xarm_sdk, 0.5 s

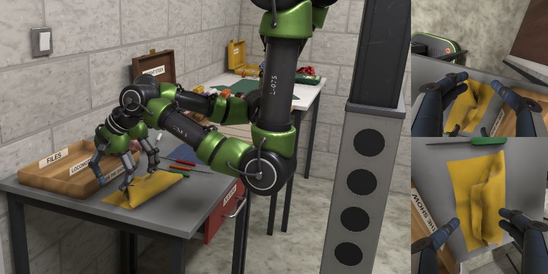R 494 25 868, -22 3 -97, -97 13 23, 69, tips 0 -44 145, 12 42 147, -12 42 147. L 472 204 897, 0 0 -100, 98 18 0, 40, tips 0 29 146, 12 -28 147, -12 -28 147. Base. Camera -102 1063 1381, 34 -88 -33, -93 -37 5
right.set_servo_cartesian([494.3, 25.5, 867.7, 166.9, 0.0, -97.8])
right.set_gripper_position(464)
right.move_thumb(0.0, -44.0, 145.4)
right.move_index(11.5, 41.8, 146.6)
right.move_middle(-11.5, 41.8, 146.6)
left.set_servo_cartesian([471.9, 203.6, 897.4, 179.8, -0.2, 100.2])
left.set_gripper_position(270)
left.move_thumb(0.0, 29.1, 145.6)
left.move_index(11.5, -28.0, 147.0)
left.move_middle(-11.5, -28.0, 147.1)
base.move(0.0, 0.0, 0.0)

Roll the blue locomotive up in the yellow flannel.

right.set_servo_cartesian([457.2, 21.7, 866.4, 184.9, -0.3, -97.8])
right.set_gripper_position(458)
right.move_thumb(0.0, -43.0, 145.8)
right.move_index(11.5, 42.4, 146.6)
right.move_middle(-11.5, 42.4, 146.6)
left.set_gripper_position(271)
left.move_thumb(0.0, 29.2, 145.5)
left.move_index(11.5, -28.1, 146.9)
left.move_middle(-11.5, -28.2, 147.0)
base.move(0.1, 0.0, 0.0)
